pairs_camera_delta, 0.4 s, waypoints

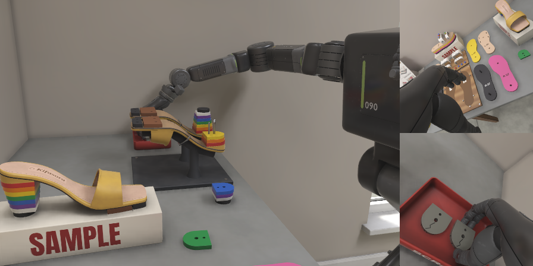R -170 7 1186, -1 97 26, -97 5 -22, 43, tips 14 17 124, 24 75 126, 6 75 125, -10 43 56, -22 42 51. L 271 -73 377, -1 96 27, 94 -8 32, 96, tips 15 12 123, 21 -106 124, 4 -106 125, -13 -107 122, -28 -104 102. Base. Camera 343, 1 -96 -27

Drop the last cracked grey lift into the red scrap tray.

R: position x=+0 y=+0 z=+0 rotation rx=+0.1 ry=+0.0 rz=+0.0 grip=+8 thumb thumb_x=+0 thumb_y=-4 thumb_z=+0 index index_x=+0 index_y=+5 index_z=+0 middle middle_x=+0 middle_y=+5 middle_z=+0 ring ring_x=+0 ring_y=+0 ring_z=+0 little little_x=+0 little_y=+0 little_z=+0 | L: position x=+0 y=+0 z=+0 | base forward=+0 left=+0 turn_left=+0.0
